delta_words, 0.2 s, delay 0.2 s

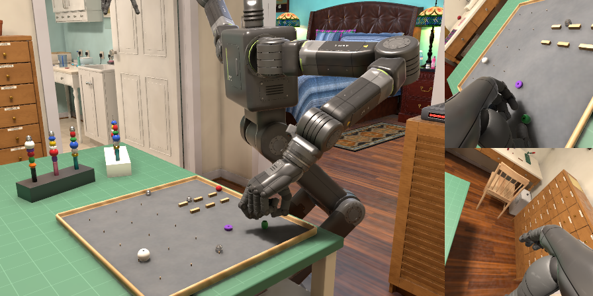R -380 -56 1678, 0 100 0, -97 0 -26, 96, tips 15 -12 123, 21 106 124, 4 106 125, -13 107 122, -28 104 102. L 87 397 818, 0 100 0, 98 0 21, 13, tips 18 -27 106, 17 -66 108, 6 -43 74, -10 -41 66, -22 -39 60. Base. Camera 423, 0 28 96, 100 1 0

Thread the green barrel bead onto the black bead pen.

R right 0 L down 11 near 1 close 4t499498500i501503499m500499500r500500499l501500499 B500500500
